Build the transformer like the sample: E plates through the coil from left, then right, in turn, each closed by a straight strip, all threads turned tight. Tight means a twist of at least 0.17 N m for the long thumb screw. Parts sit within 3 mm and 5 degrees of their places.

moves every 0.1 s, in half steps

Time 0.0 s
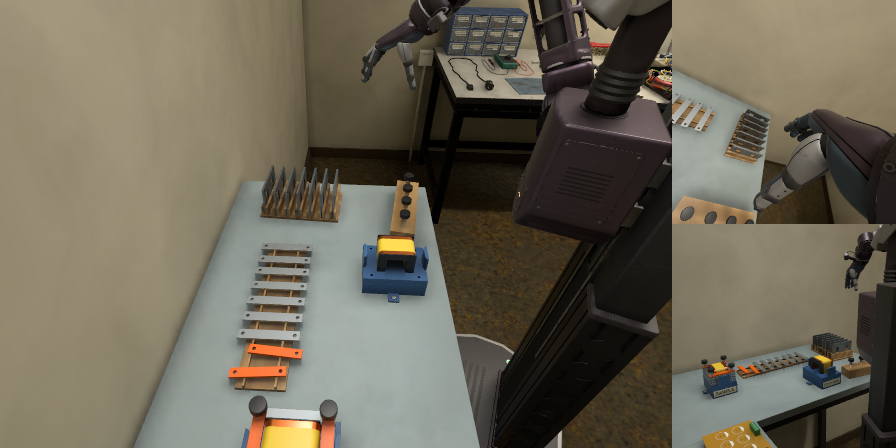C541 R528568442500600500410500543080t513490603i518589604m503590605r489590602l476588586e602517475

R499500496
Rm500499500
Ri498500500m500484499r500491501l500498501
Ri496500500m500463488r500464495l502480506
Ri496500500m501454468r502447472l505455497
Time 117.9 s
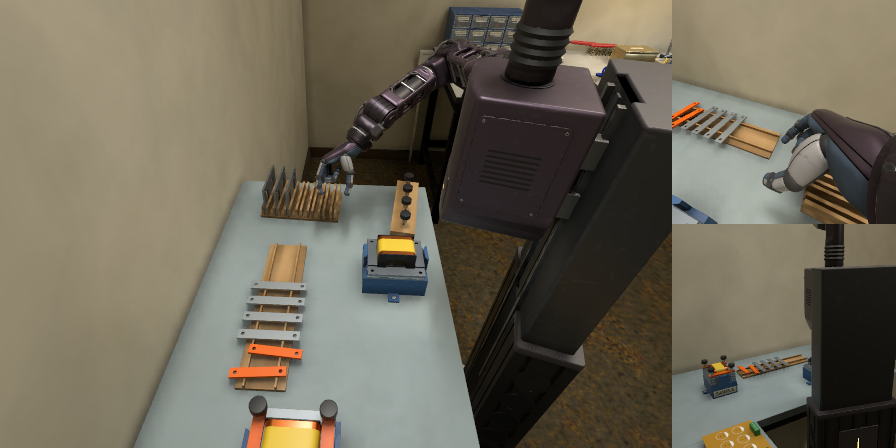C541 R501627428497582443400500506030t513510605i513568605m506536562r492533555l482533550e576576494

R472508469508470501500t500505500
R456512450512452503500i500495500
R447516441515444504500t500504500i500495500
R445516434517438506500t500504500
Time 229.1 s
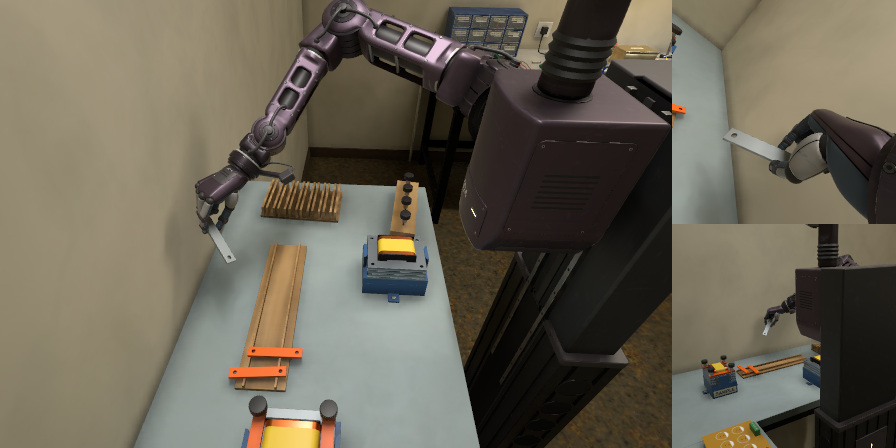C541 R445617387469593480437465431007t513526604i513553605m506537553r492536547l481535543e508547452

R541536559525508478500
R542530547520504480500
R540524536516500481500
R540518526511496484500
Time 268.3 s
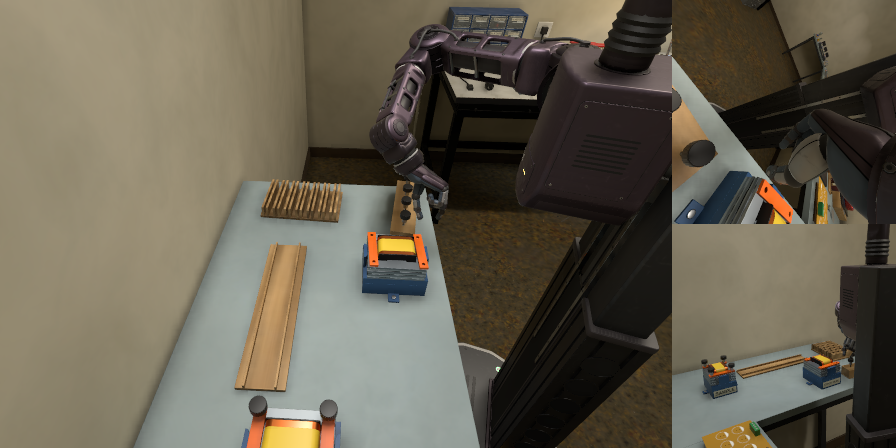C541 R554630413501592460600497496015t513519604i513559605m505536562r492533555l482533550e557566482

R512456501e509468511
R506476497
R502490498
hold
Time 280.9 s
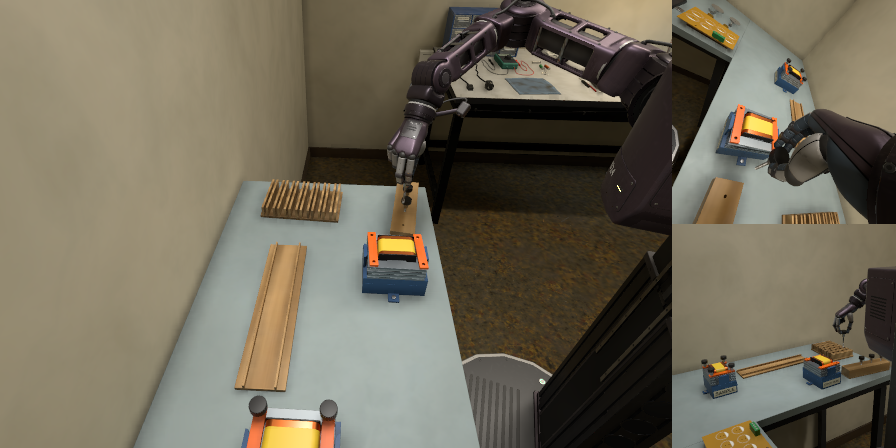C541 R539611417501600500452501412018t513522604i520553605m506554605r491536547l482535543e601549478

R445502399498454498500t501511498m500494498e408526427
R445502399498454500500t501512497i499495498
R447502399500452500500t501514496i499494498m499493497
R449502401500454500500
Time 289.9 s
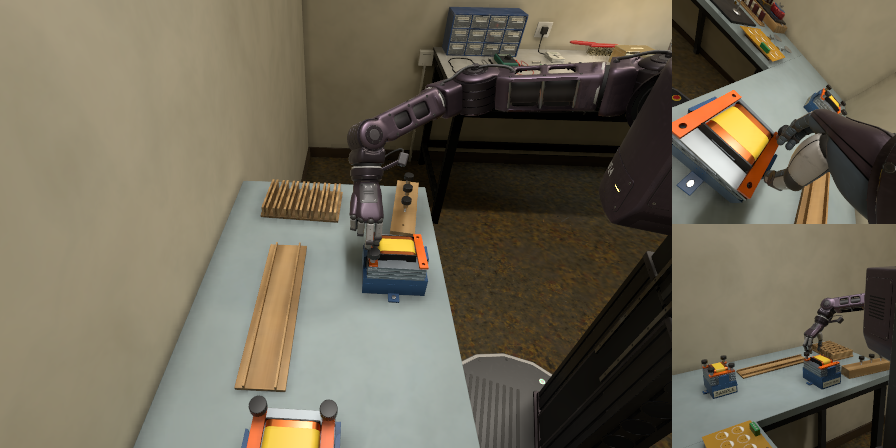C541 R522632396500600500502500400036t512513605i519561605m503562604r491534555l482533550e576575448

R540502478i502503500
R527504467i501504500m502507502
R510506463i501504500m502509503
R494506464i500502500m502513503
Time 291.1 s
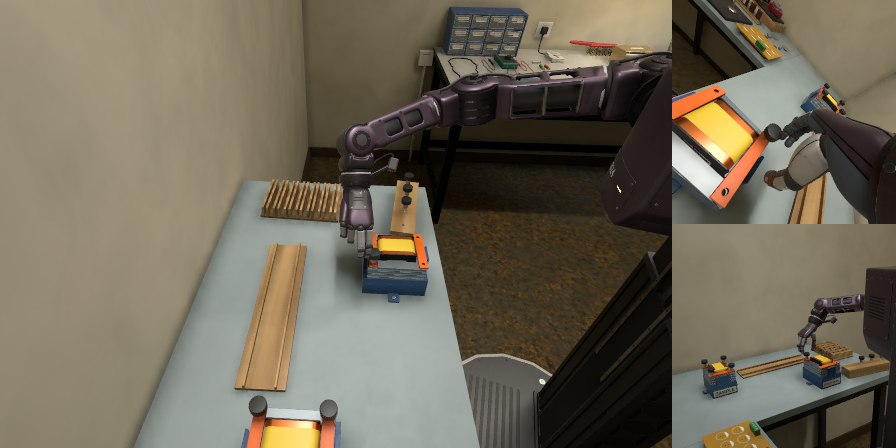C541 R515633392500600500503500400043t512513605i519571606m506567605r491534555l482533550e572577438

R527500525i500492500e515490545
R542500518i501492499e520492552
R553500507i503492499
R553500492
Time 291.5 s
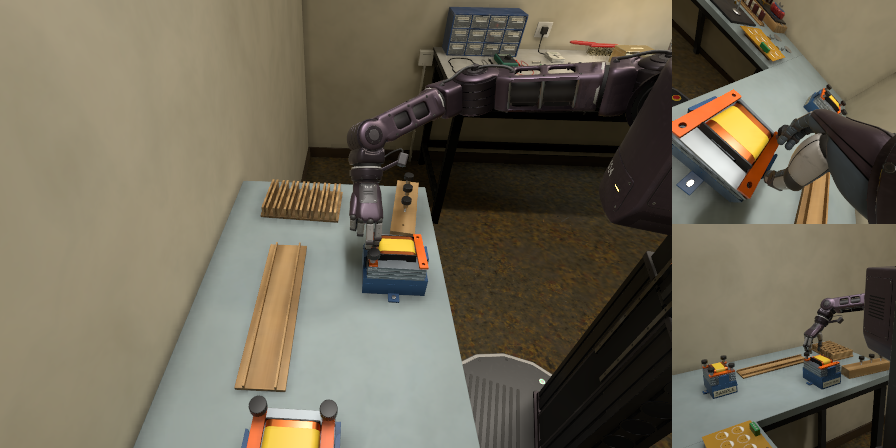C541 R520632396500600500502500400037t512513605i519561605m504564605r491534555l482533550e576575448

R542502478i502502500m501502500
R529504467i501504501m501507502
R508506463m502509502
R494506462m501512503
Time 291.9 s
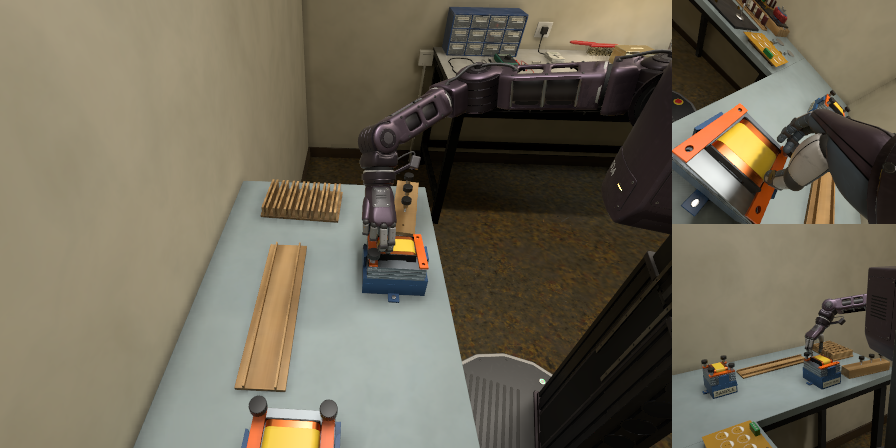C541 R526632392500600500503500400035t513513605i520565605m506556603r491534555l482533550e577576450

R475506468m501516503
R461504476m500517503
R449504489m498514503
R456504503m497503501
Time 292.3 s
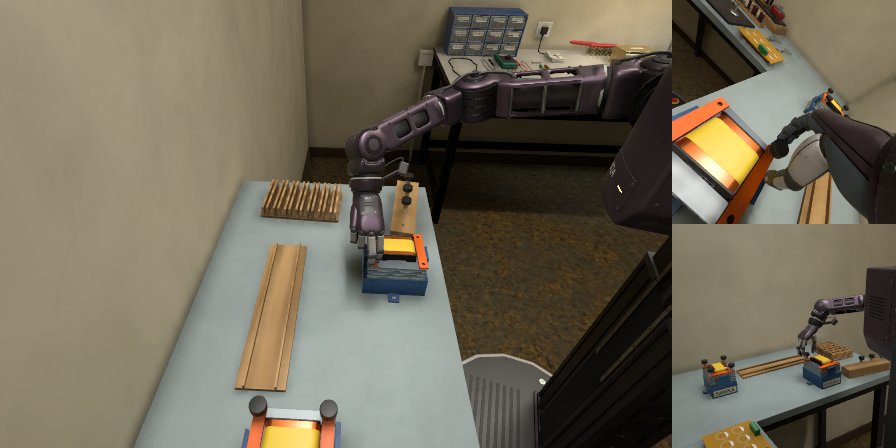C541 R519633388501600500503500400045t513513605i521568606m506574606r491534555l482533550e574577441

R469498515m499495500
R482498524m499492499
R499498526
R511500529i499494499m500497499
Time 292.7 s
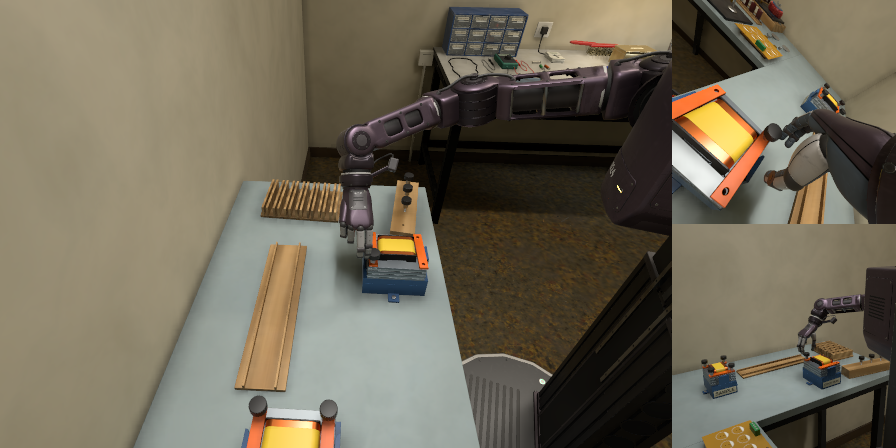C541 R515633392500600500503500400043t512513605i519571606m505567606r491534555l482533550e572577438

R527500525i500493499e515490545
R542500518i501492499e520492552
R553500505i502495500e521494550
R549500491i502500500
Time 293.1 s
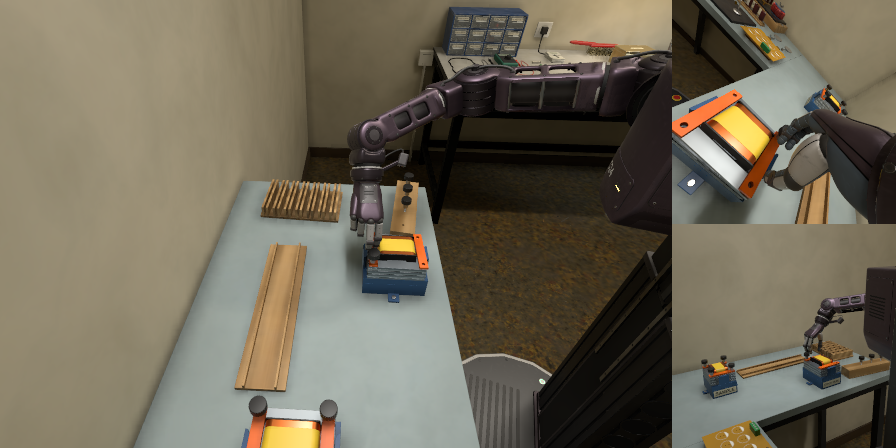C541 R520633396500600500502500400037t512513605i519562605m504564605r491534555l482533550e576576447

R540502476i501502501
R529504467i501503501
R510504463i501503501m502510503
R494506464i500502500m501513504
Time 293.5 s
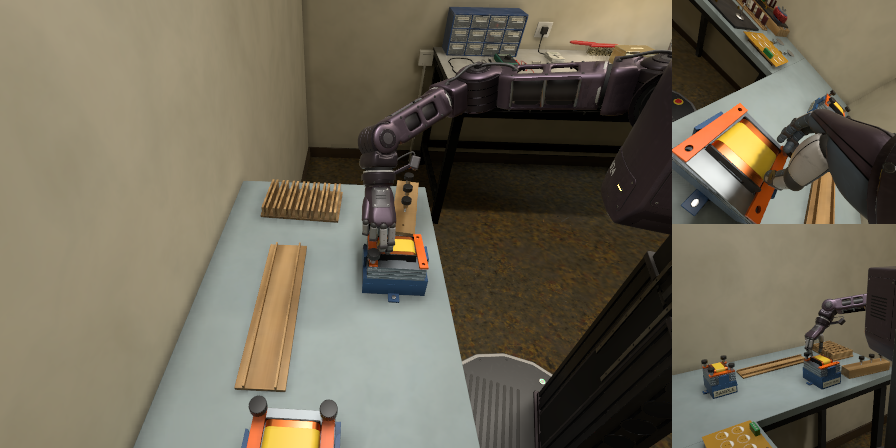C541 R526632392500600500503500400035t513513605i520565606m506556603r491534555l482533550e577575450

R477506468m500515504
R461506474m501517504
R448506485m499517503
R448506499m497508501
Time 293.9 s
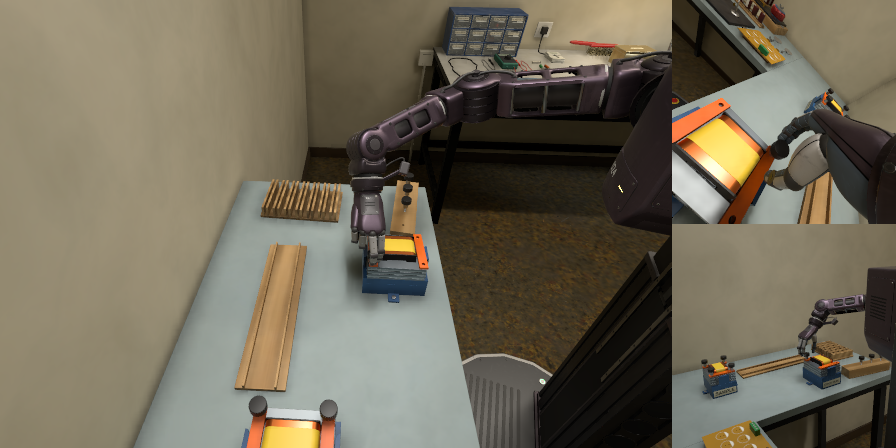C541 R519633388501600500503500400045t513513605i520567605m507574607r491534555l482533550e574577441

R465500516m498497499
R482496524i500498500m499492499
R501498526i500497500m499492499
R513500527
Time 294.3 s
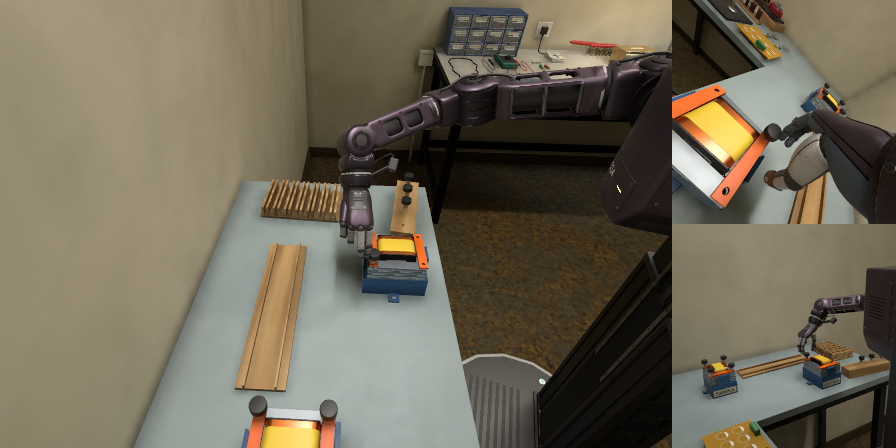C541 R515633392500600500503500400043t512513605i519570606m505567606r491534555l482533550e572577438

R527500525i501494500
R540500518i502494500e522492552
R553500507i503493500
R552500493i503500500
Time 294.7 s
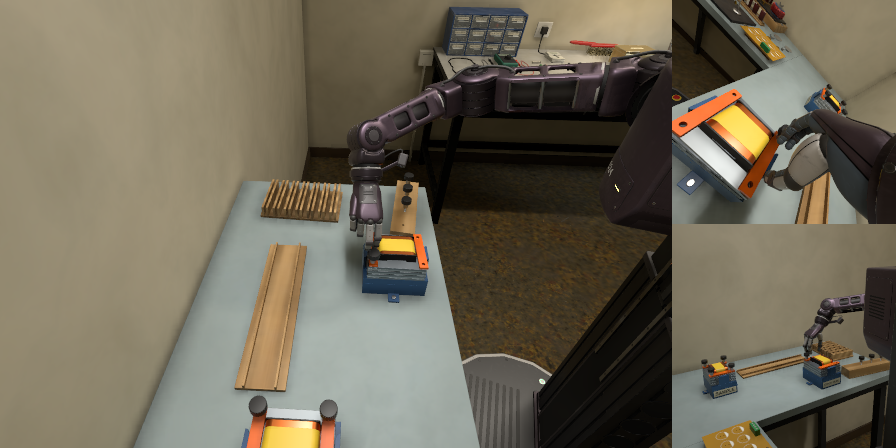C541 R521633396500600500502500400037t512513605i519562605m503562605r491534555l482533550e576576447

R535502488i501502500
R517504488i501503500
Ri500503500m502508502
Rm502509502
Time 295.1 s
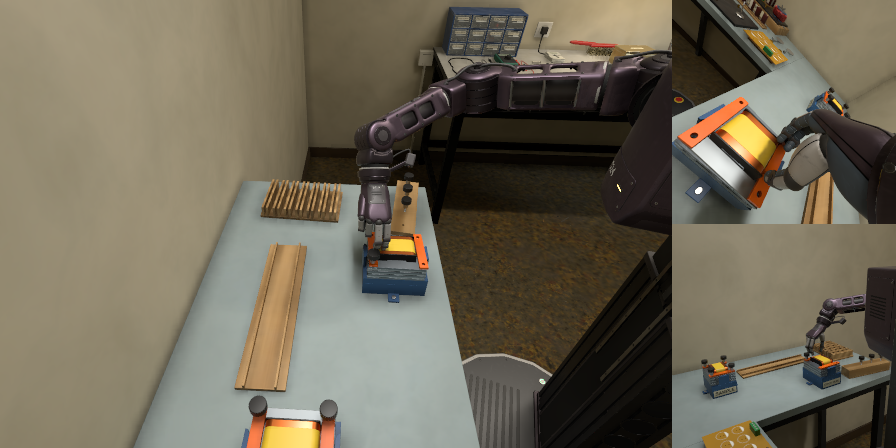C541 R524633396500600500502500400037t513513605i520565605m505559604r491534555l482533550e577576450

Rm502511502
R505504491m501512502
R510504483m501513502
R515504472m501513502
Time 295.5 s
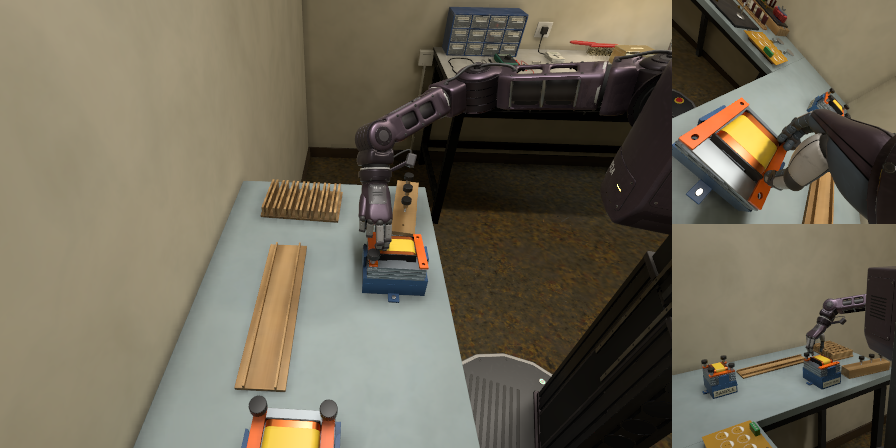C541 R525633395500600500503500400037t513513605i520566605m506560604r491534555l482533550e577576450

R510504465m500514502
R496504462m500515502
R479502468m499511501
R470500479m499502500
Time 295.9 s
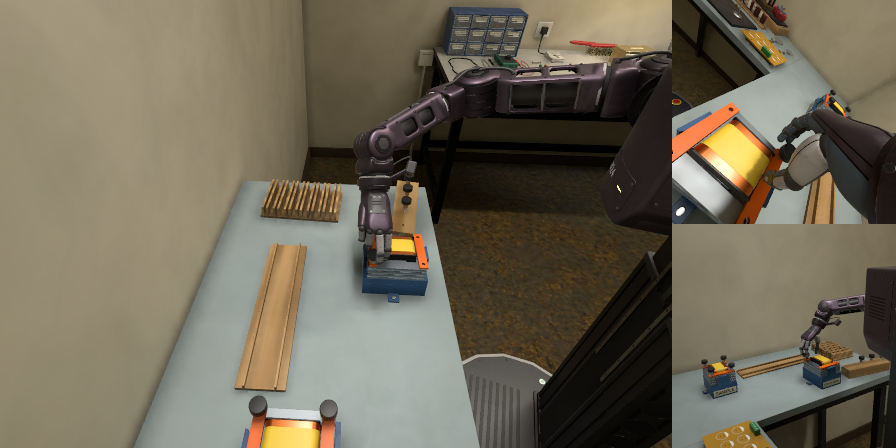C541 R523633389501600500503500400045t513513605i520566605m506575606r491534555l482533550e575576446

R478498482m499493500
R492498477m499491499
R500498478
Rm500497499
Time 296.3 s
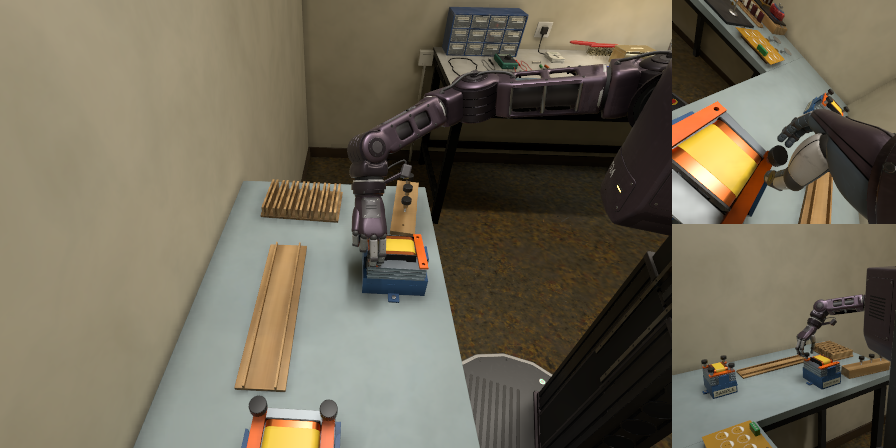C541 R521633386500600500503500400041t512513605i520566605m505567605r491534555l482533550e573577441

hold
Rm500499500
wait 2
R502486498t500502500i500499500
R502474498t501507499i500496499m500497499r500500499
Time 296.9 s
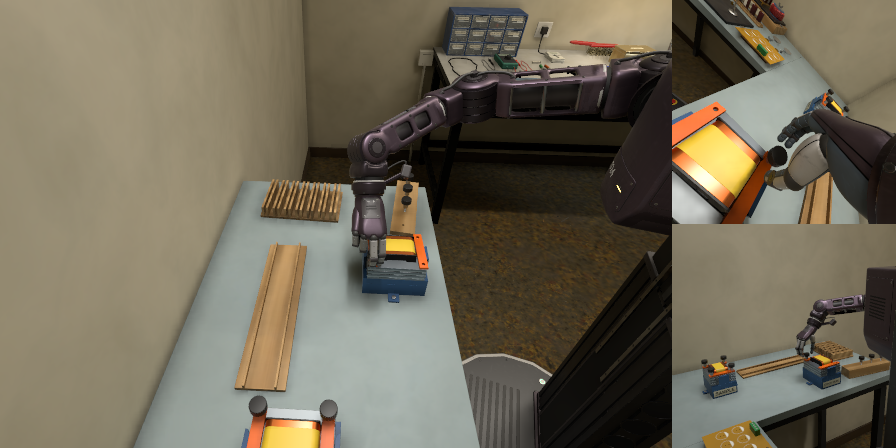C541 R521632386500600500503500400040t512513605i520566605m505566605r491534555l482533550e573576441

R502466498t500504500i500498500m500498500r501500500
R502470498t500499500i500500501m500500501e499476506
R502480498i500501500
hold
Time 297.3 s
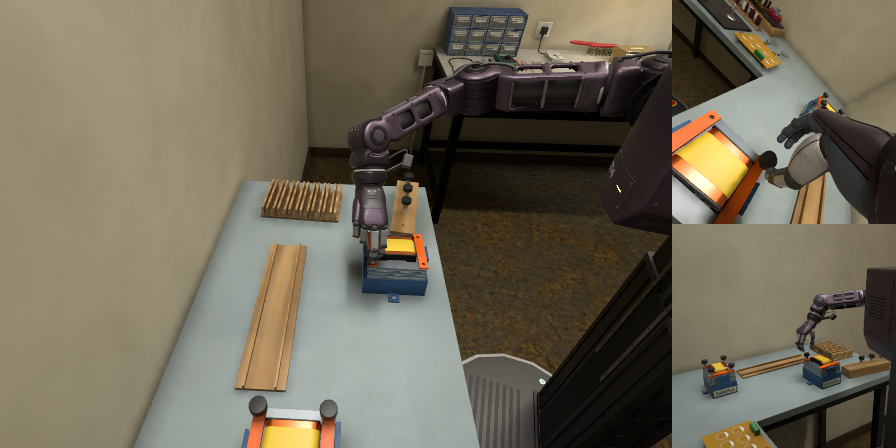C541 R521627386500600500503500400036t513515604i520564606m505565606r492534555l482533550e573572442

Rr499500500
Rt500499500
hold
R507494511500504500500
R520486536500514500500
R531480565500524502500
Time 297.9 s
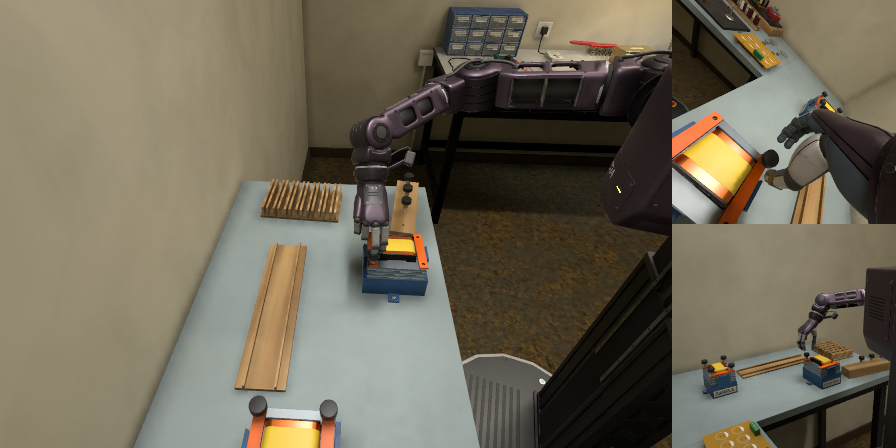C541 R522626388500600500499500400038t513514604i520564605m505565606r491533555l482533550e575571447

R543478586500532502500
R548480597500536500500e567472604
R551486601500540498500e577468599
R549492601500542498500
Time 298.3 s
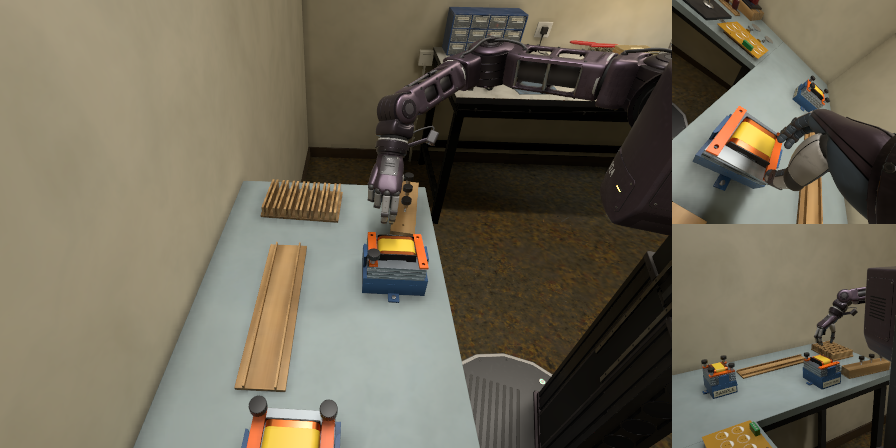C541 R530622405500600501479500402038t513514604i520564605m505565606r491533555l482533550e588566467

R549496601500542500500
R549502599500540500500
R551510599500536500500
R548524596500532498500e588500549
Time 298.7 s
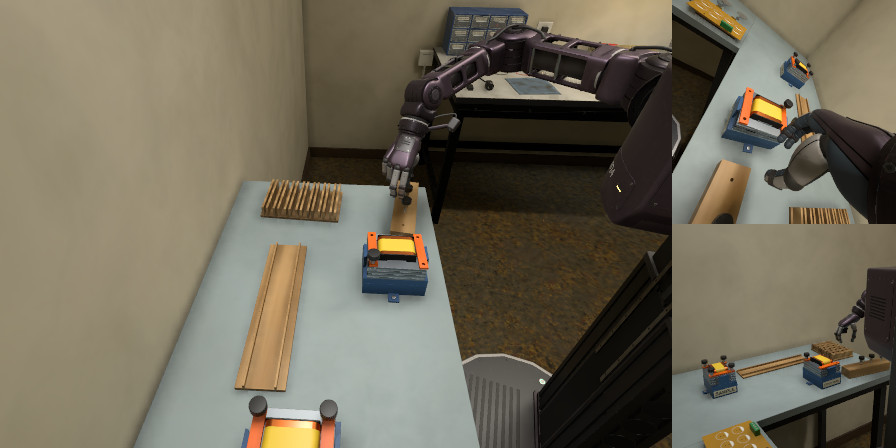C541 R541622428499600500450500414038t513514604i520564605m505565606r491533555l482533550e606564482

R543536586500526498500e572506535
R531546565502518500500
R518556538
R508550515502504500500
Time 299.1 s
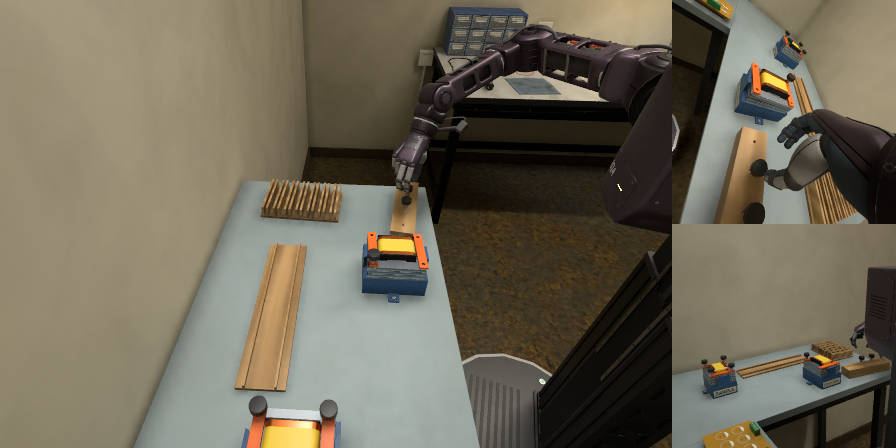C541 R547631442500600500438500421038t513514604i520564605m505565606r491533555l482533550e617567487

hold
R500506498500500500500
hold
hold
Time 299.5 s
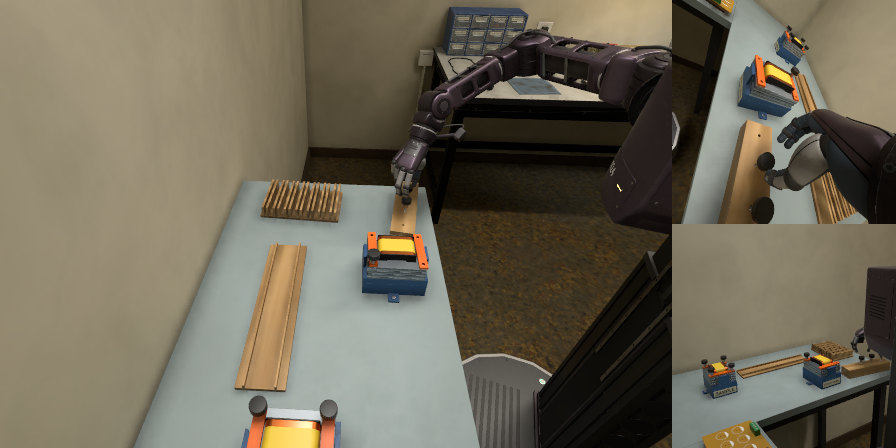C541 R547635442500600500438500422038t513514604i520564605m505565606r491533555l482533550e617569487

hold
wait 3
R502518496
R499534494
R500544496
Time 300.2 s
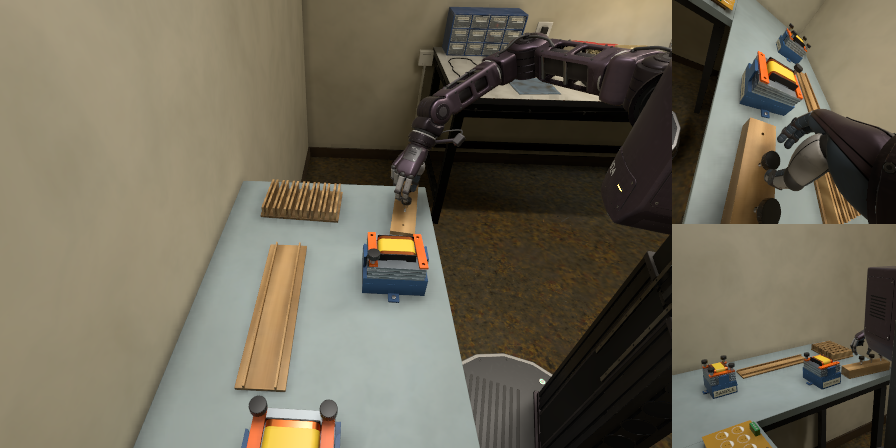C541 R547639442500600500438500421038t513514604i520564605m505565606r491533555l482533550e616570486

R500536498
R502524498
hold
hold
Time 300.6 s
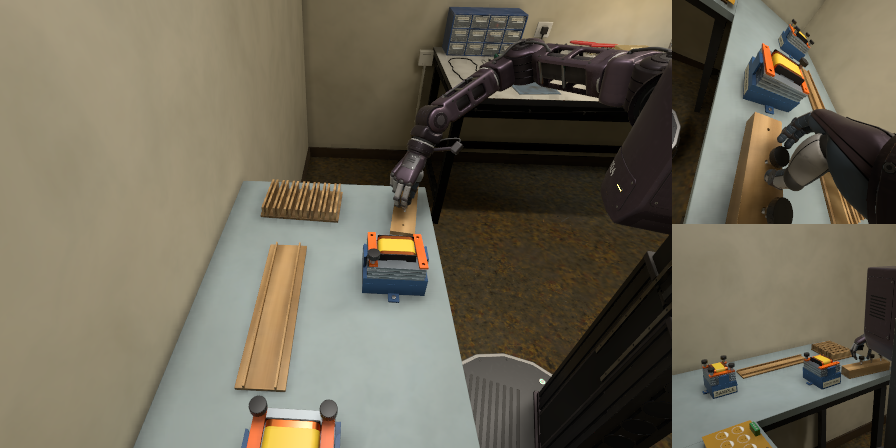C541 R547643442500600500438500421038t513514604i520564605m505565606r491533555l482533550e616573485

Rt500505500i500496500m500494499
hold
R500500498t500505500i500496500m500494499
Rt500504500i500496500m500495500
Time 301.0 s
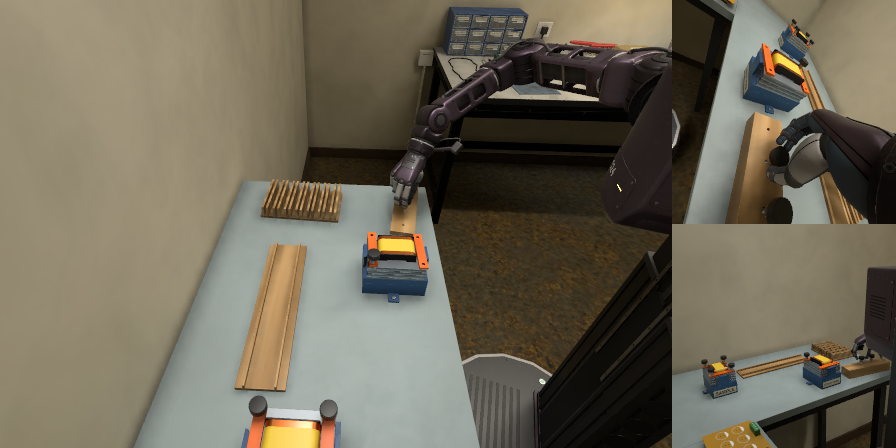C541 R547643442500600500438500421027t513519604i520560605m505558605r491533555l482533550e616573485

Rt500504500i500496500m500496500
Rt500504500i500496500m500496500
Rt500504500i500496500m500496500
Rt500499500i500496500m500501500
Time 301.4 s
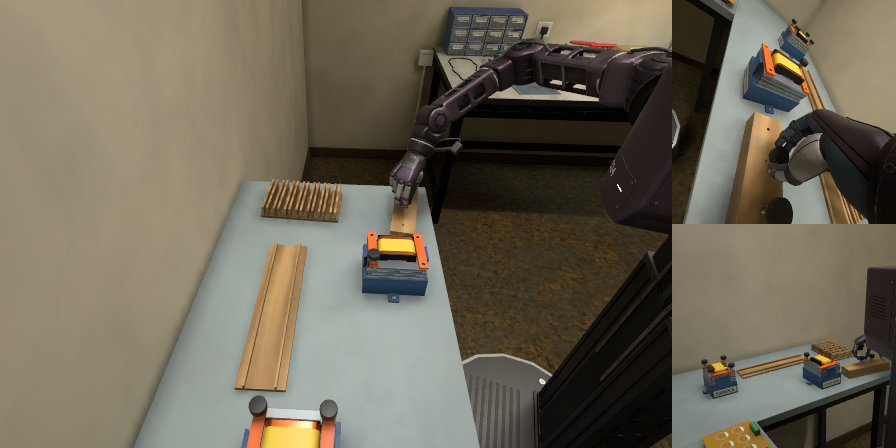C541 R547643442500600500438500421020t513522605i520555605m505555605r491533555l482533550e616573485

Rt500499500i500496500m500501500
Rt500503499i499500500m500498499
Rt501510498i499499499m500495499r500500499
Rt501510498r500500497l500500498
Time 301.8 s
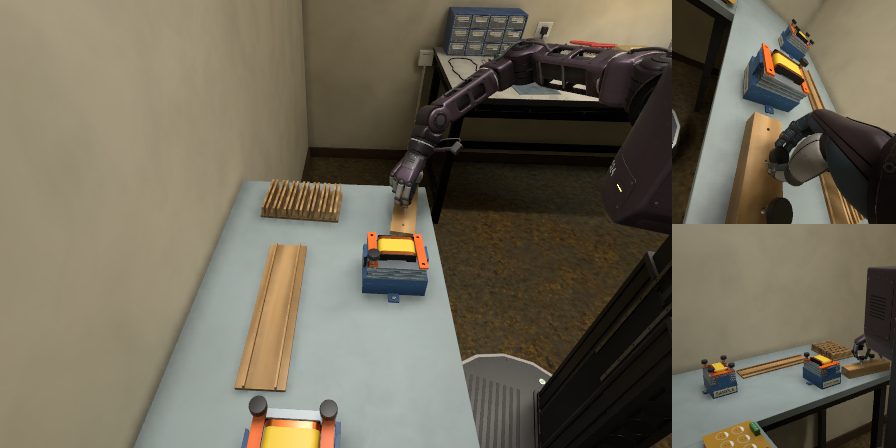C541 R547643442500600500438500421019t513523604i520555605m505555605r491533555l482533550e616573485

Rt500510498i500496499
Rm500495498l501500498
Rm500494498r500500498l501501498
Rr500500498
Rt501510498i499496499r500500498l500500498
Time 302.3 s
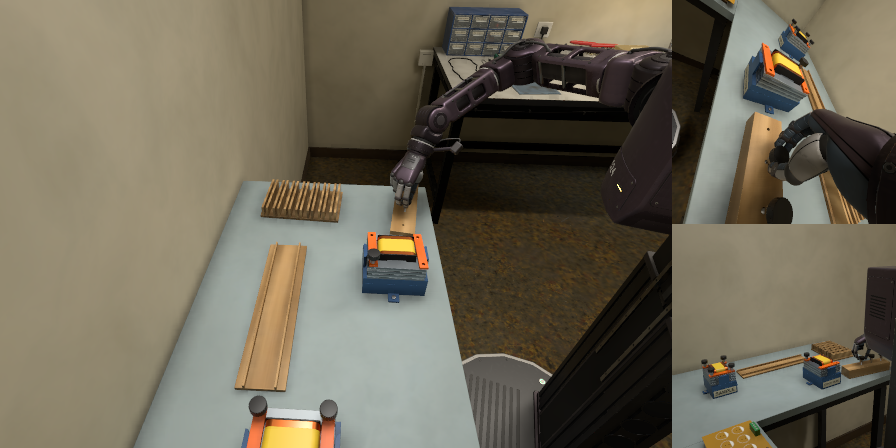C541 R547643442500600500438500421019t513523604i520554605m505555605r492533551l482534546e616573485

Rt501510497r500500498l500500498
R502496498r500500498
R502476498t500511497i499495499r500501498l500500498
R500452498l500501498
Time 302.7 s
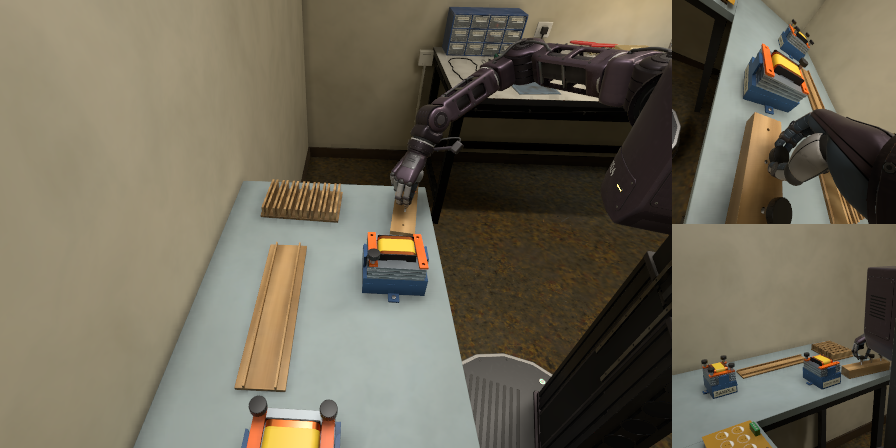C541 R548642442500600500438500422018t513523604i520554605m505555605r492534549l482534544e616572486

R500432496m499494497r500501499e511466509
R502420496m499493497r500501499e507458507
R502404498t501512497e513454509
R500394498r500501499e515452508
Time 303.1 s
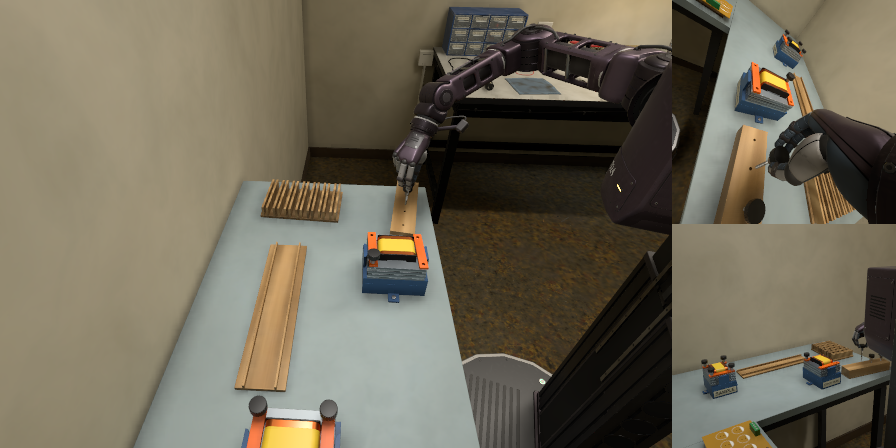C541 R547627442500600500438500421018t513523604i519554605m505554605r492535548l482535543e618565487

R500402498i500494498
R502420496r500501499
R502454496
hold
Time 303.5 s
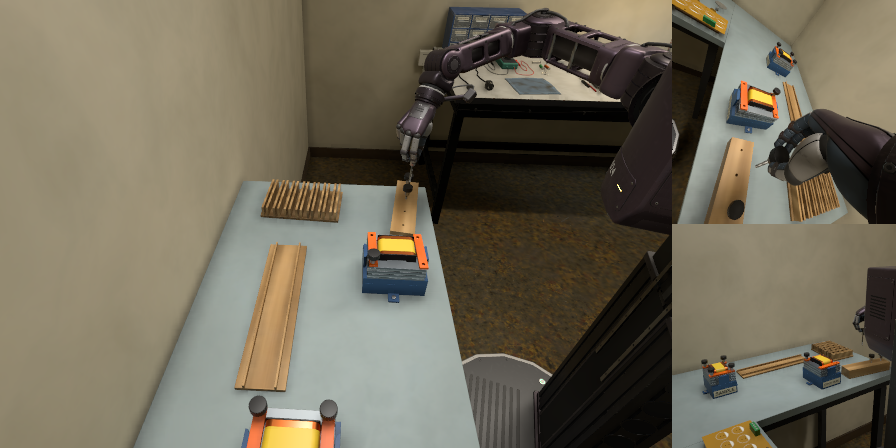C541 R547612442500600500438500422018t513523604i520554605m505554605r492536547l482535543e620558488

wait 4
R500500496
hold
hold
Rt500513497
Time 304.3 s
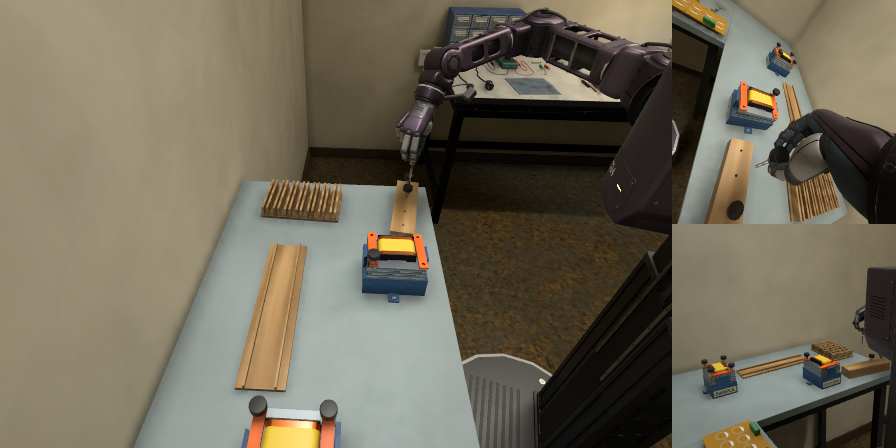C541 R547611442500600500438500422018t513523604i520554605m505554605r492536547l482535543e620558488

hold
hold
R488500477500490500500
R471500455500478500500
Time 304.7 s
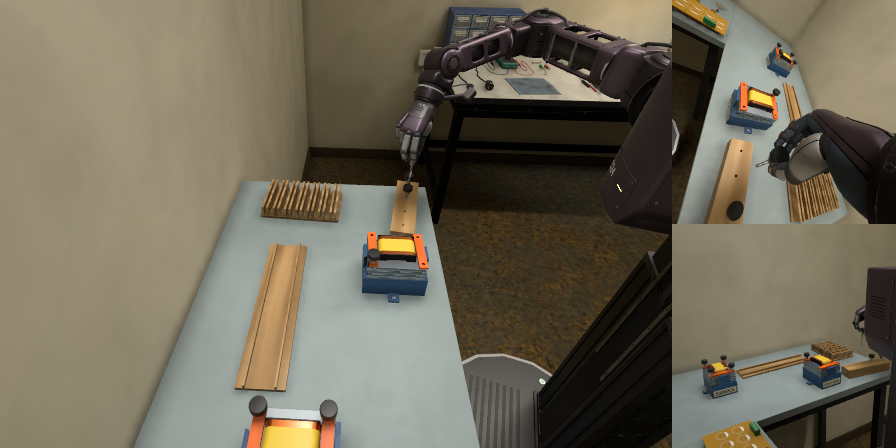C541 R547611441500600500440500420018t513523605i520553605m505554605r492536547l482535543e618558487

R455500432500464498500
R443502419502456498500e404506450
R438502410502452500500e395508437
R438502408502452500500e396510424
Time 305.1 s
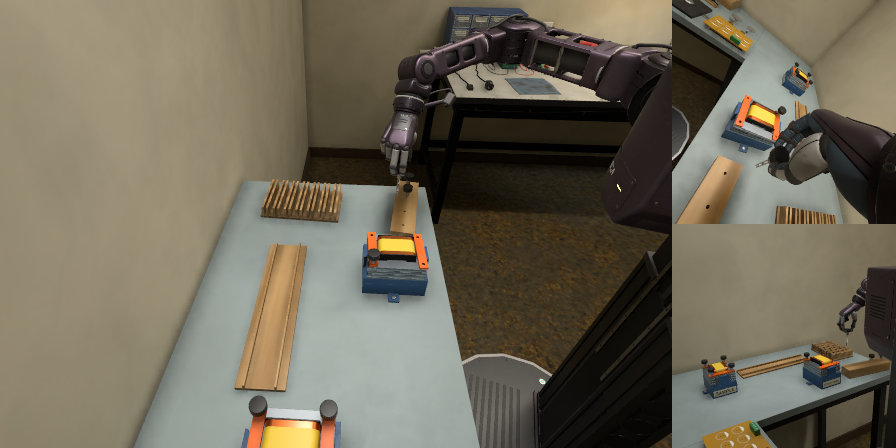C541 R536611426501600501464501407018t513523605i520553605m505554605r492536547l482535543e600560478

R442502410502452500500e403514416
R442502412500454500500e410516407
R452508425500460500500e429516413
R462516440500470500500
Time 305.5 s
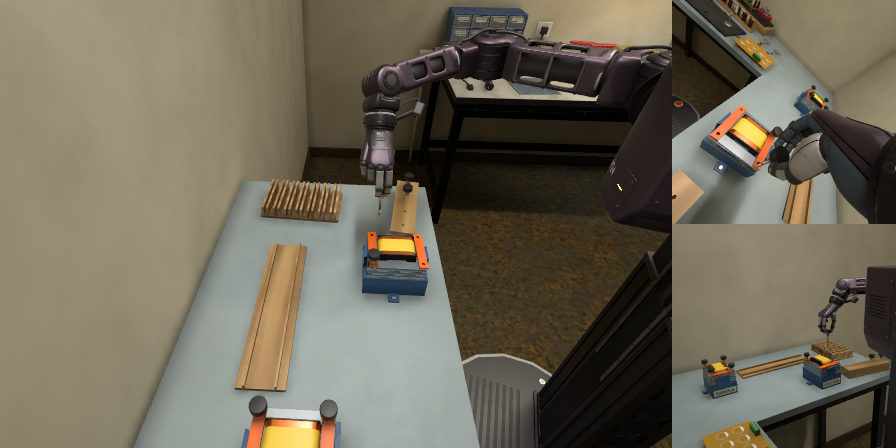C541 R525612410502600501494501400018t513524605i520553605m505554605r492536547l482535543e582563460

R478532464502482502500
R490538483502492502500
R500530496
R502512500500500500500
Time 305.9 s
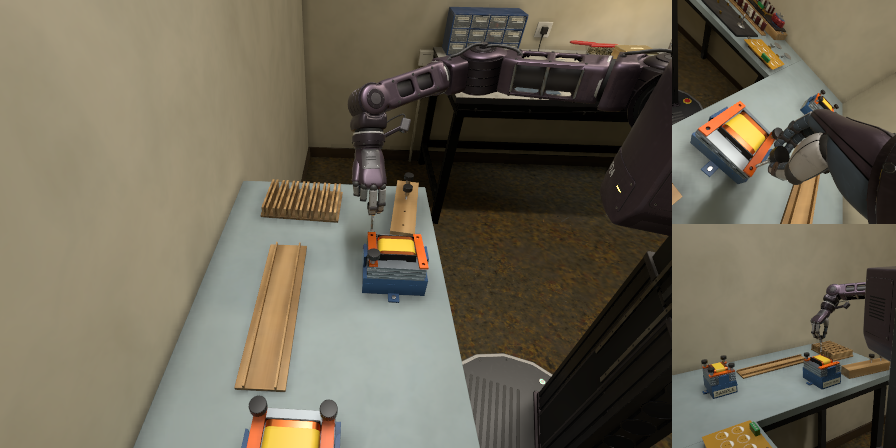C541 R522619405501600502503502400018t513524605i520553605m505554605r492536547l482535543e578567453

hold
hold
hold
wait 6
R504508500500500504500
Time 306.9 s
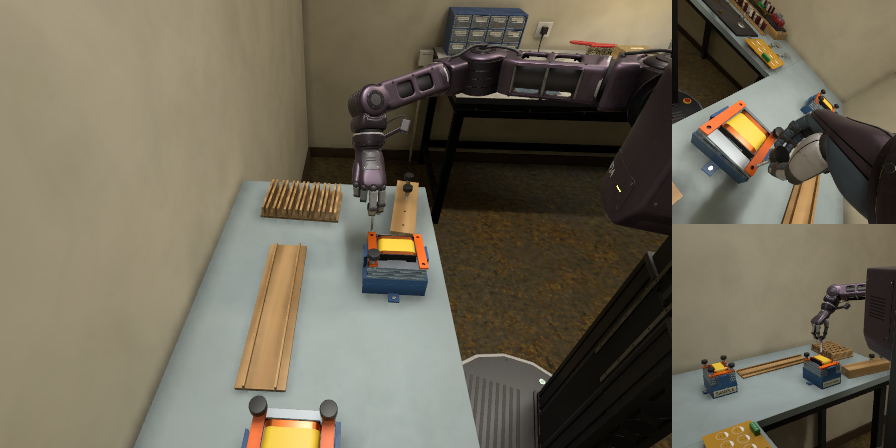C541 R522619405501600502503502400018t513524605i520553605m505554605r492536547l482535543e578567453

R508516499501500506500
R508520499501500506500
R506516497
hold
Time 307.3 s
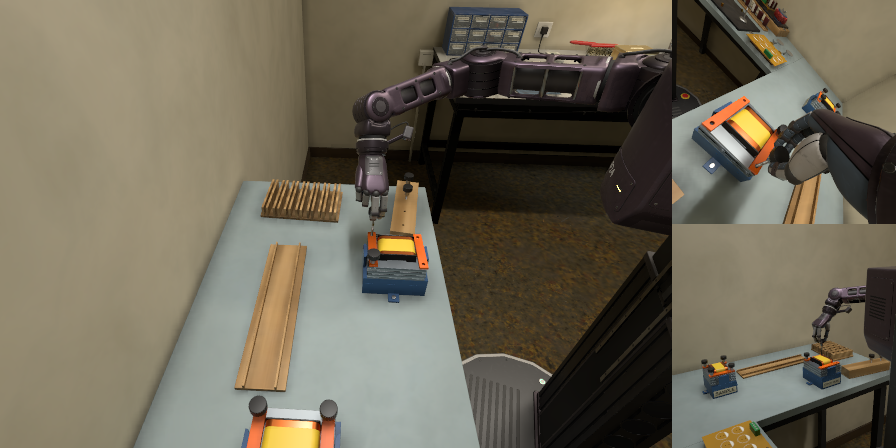C541 R523623406498600502503502400018t513524605i520553605m505554605r492536547l482535543e579569455

hold
hold
R502500498
R502500500
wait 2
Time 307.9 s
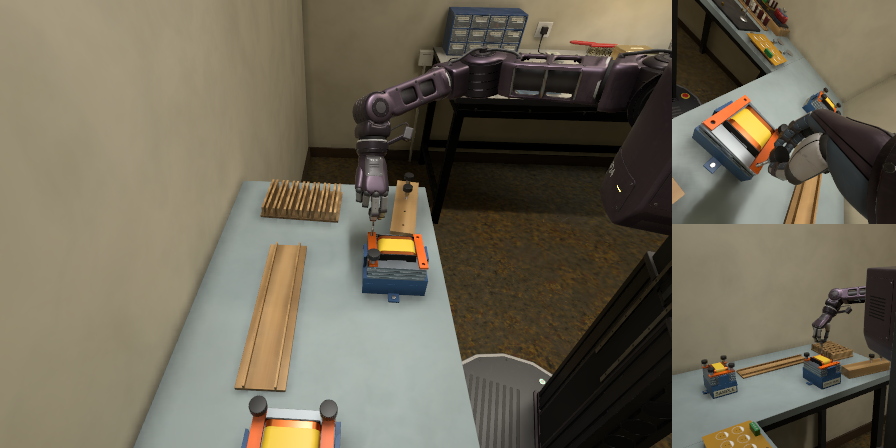C541 R523623406498600502503502400018t513524605i520553605m505554605r492536547l482535543e579570456

R502504498
R502508498
hold
hold
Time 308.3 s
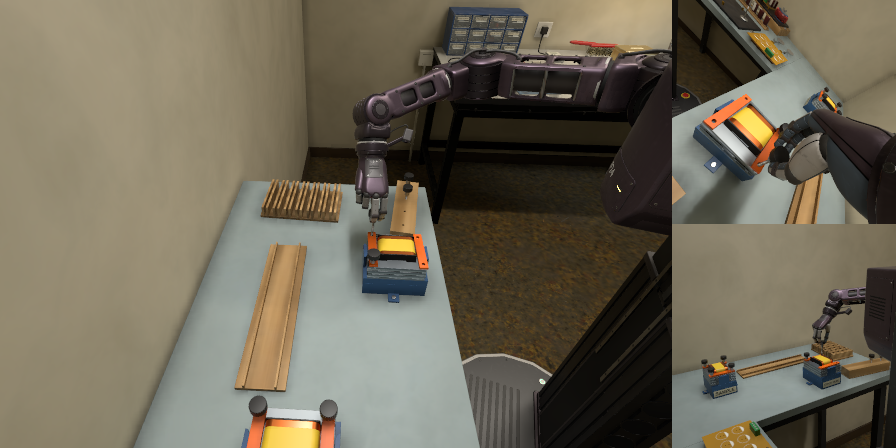C541 R523624406498600502503502400018t513524605i520553605m505554605r492536547l482535543e579570456

hold
R502504496
R501510494
R501518494
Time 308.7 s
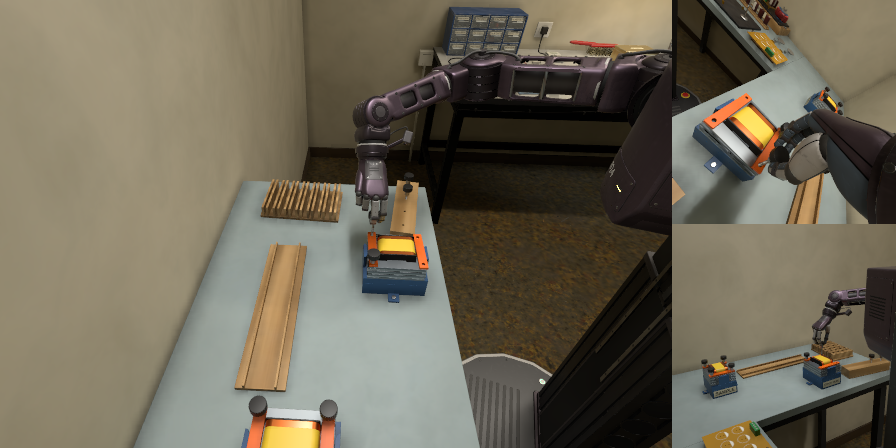C541 R523626405498600502503502400018t513524605i520553605m505554605r492536547l482535543e579571455

R502522496
R502524496
R502524496e497508494
R500526496
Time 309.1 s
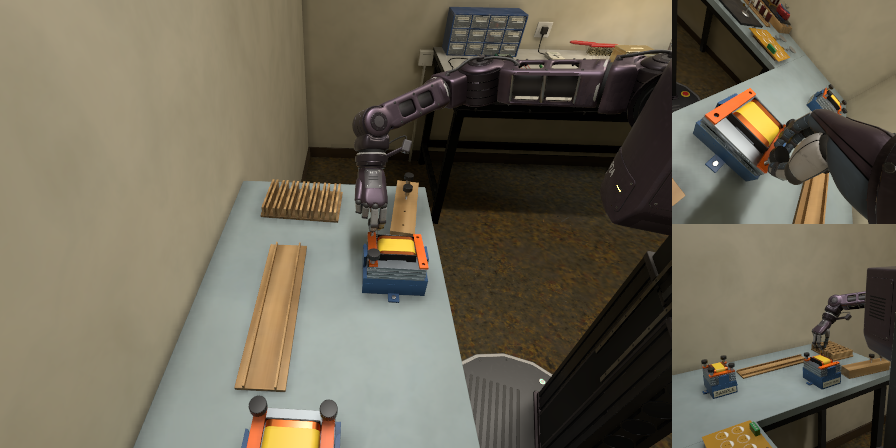C541 R523630405498600502503502400018t513524605i520553605m505554605r492536547l482535543e579573454

R500524496500506500500
R500516496502544500500
R502506498502582500500e527472549
R502500496500594502500e523448546
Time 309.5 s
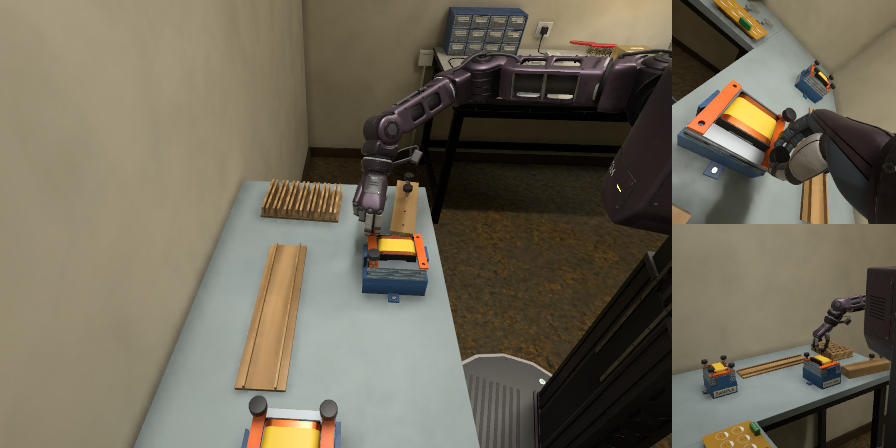C541 R523633405499600504468504405018t512523605i520553605m505555605r492536547l482535543e581572458

R500500496498584502500
R500500496498572500500t502511497i498496499m500494498e499430506
R502500496498550500500t501505499i499498499m500497499
Rt500499500i500501500m500501500
